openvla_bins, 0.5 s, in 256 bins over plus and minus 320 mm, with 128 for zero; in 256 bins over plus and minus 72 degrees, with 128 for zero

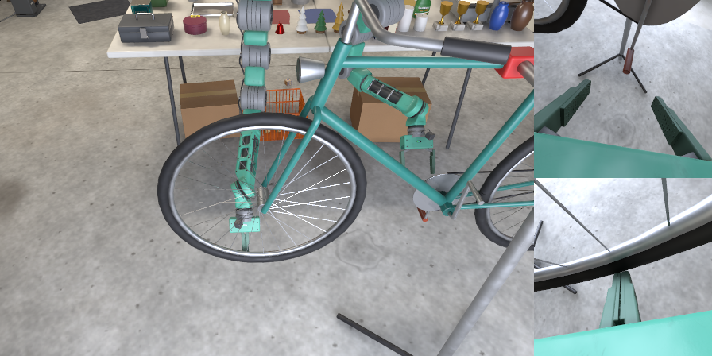R -79 284 1540, 3 100 6, -100 4 -4, 0. L 580 -25 1594, 4 100 -1, -100 4 -4, 104. Base. Camera 1700, 0 -73 -69

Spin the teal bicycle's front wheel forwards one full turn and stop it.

177 124 128 124 128 128 0 128 128 128 128 128 128 255 128 128 128
